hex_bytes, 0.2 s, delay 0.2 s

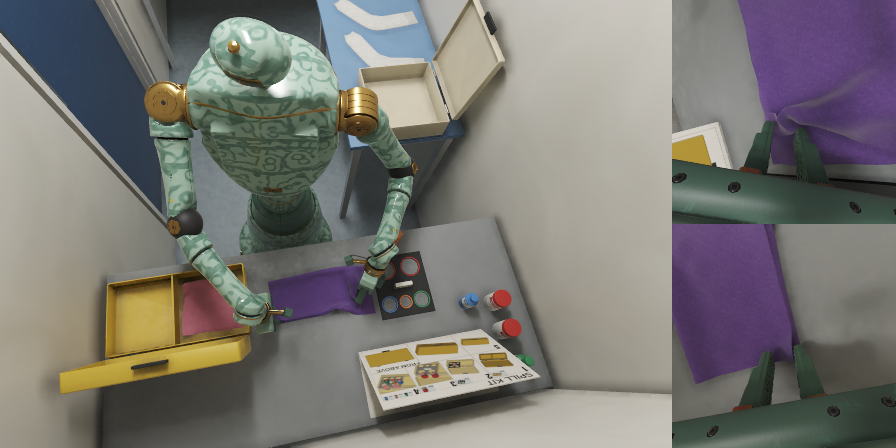R -106 1268 180, 26 97 4, 18 0 -98, 24. L 169 1271 248, -24 82 -52, 34 57 74, 24. Base. Camera 1304, 6 93 37, 100 -7 0

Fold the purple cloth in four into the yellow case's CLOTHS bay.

8B979D7237E37CF945C8881F74B70E798810872C75800800800
